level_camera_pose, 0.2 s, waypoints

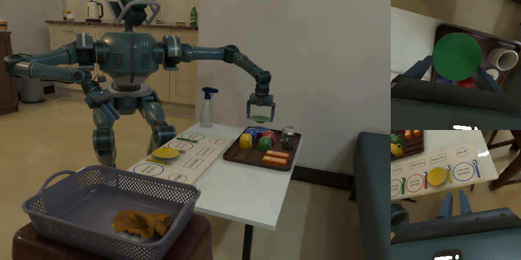R -307 367 1251, 65 71 -26, -38 0 -93, 17. L 343 444 1603, 5 99 12, 93 0 -38, 108. Base. Camera 543, 1 31 95, 100 -4 0
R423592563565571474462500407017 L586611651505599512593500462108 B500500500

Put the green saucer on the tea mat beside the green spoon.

L585611650505599512593500462097
